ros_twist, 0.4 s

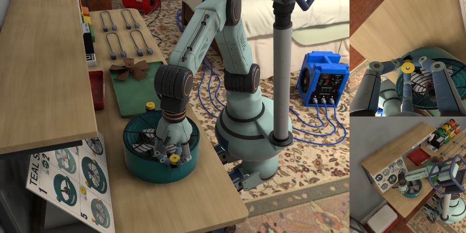R 352 368 119, -1 3 -100, 44 -90 -3, 22, tips 0 -18 146, 16 9 146, -18 9 146. Base. Camera 529 974 772, -22 -75 -62, -96 27 1

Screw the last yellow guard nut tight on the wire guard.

twist: {linear: {x: 0.000, y: -0.001, z: 0.000}, angular: {x: 0.01, y: 0.00, z: -1.90}}
gripper: {position: 0.007}
thumb: {thumb_x: 0.000, thumb_y: -0.024, thumb_z: 0.015}
index: {index_x: 0.031, index_y: 0.013, index_z: 0.022}
middle: {middle_x: -0.029, middle_y: 0.019, middle_z: 0.023}
cmd_vel: {linear: {x: 0.000, y: 0.000}, angular: {z: 0.000}}
